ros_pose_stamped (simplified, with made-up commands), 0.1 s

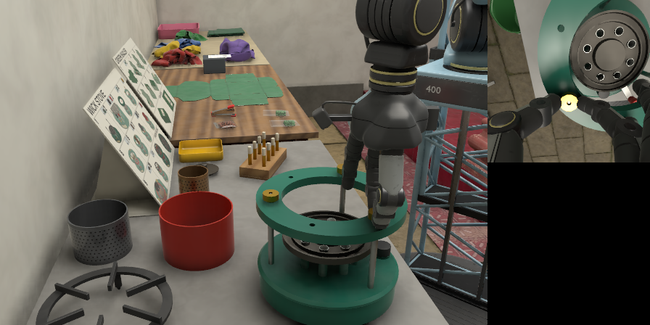R 720 97 202, 1 -1 -100, -77 -64 0, 20, tips 0 -22 175, 30 95 176, 0 21 178, -30 94 176. Base. Camera 1301 382 540, -66 -64 -39, -68 73 -3
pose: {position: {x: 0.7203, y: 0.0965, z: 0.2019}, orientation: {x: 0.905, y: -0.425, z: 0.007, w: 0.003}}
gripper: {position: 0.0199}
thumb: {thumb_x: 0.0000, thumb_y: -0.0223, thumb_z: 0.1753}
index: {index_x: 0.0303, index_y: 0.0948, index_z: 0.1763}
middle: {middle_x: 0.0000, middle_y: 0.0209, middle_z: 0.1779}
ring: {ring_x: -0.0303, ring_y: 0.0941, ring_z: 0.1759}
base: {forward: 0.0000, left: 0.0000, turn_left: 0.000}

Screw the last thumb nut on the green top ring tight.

pose: {position: {x: 0.7188, y: 0.0980, z: 0.2017}, orientation: {x: 0.822, y: -0.569, z: 0.004, w: 0.003}}
gripper: {position: 0.0068}
thumb: {thumb_x: 0.0000, thumb_y: -0.0224, thumb_z: 0.1753}
index: {index_x: 0.0303, index_y: 0.0944, index_z: 0.1764}
middle: {middle_x: 0.0000, middle_y: 0.0204, middle_z: 0.1779}
ring: {ring_x: -0.0303, ring_y: 0.0941, ring_z: 0.1758}
